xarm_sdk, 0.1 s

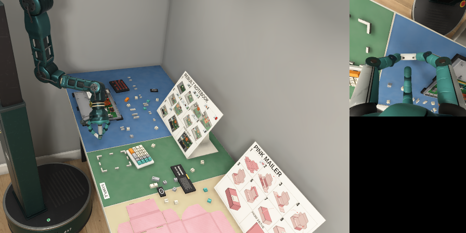R 212 -282 52, 1 -1 -100, 39 92 0, 34, tips 0 -26 152, 26 15 152, -18 10 150. Base. Camera -370 -1361 1139, 57 56 -61, 76 -63 14
arm.set_servo_cartesian([212.0, -282.4, 52.4, -179.8, 0.4, 157.3])
arm.set_gripper_position(198)
arm.move_thumb(0.0, -26.0, 152.2)
arm.move_index(25.8, 14.9, 152.0)
arm.move_middle(-18.0, 10.4, 150.3)
base.move(0.0, 0.0, 0.0)

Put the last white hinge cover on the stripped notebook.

arm.set_servo_cartesian([218.2, -255.8, 52.4, -180.5, 0.3, 142.3])
arm.set_gripper_position(114)
arm.move_thumb(0.0, -21.4, 150.8)
arm.move_index(19.5, 11.3, 150.3)
arm.move_middle(-18.8, 10.7, 150.2)
